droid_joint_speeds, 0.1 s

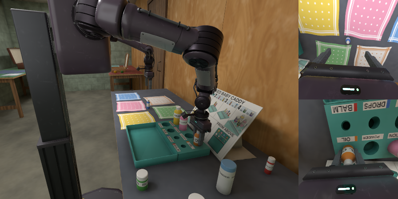R joints 73 33 -110 70 -58 -4 140, 512 -221 61, 0 0 -100, 18 98 0, 37. L joints 96 53 -120 75 -67 10 102, 531 400 202, 0 0 -100, 19 98 0, 110. Torso joints 862. Base. Camera 2 -699 493, 42 85 -32, 90 -44 1

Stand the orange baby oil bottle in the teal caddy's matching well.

[0.00, 0.01, 0.00, 0.01, 0.00, -0.01, 0.01, 0.51, 0.00, 0.01, 0.00, 0.01, 0.00, 0.00, 0.00, 0.00, 0.000, 0.000, 0.000, 0.00]
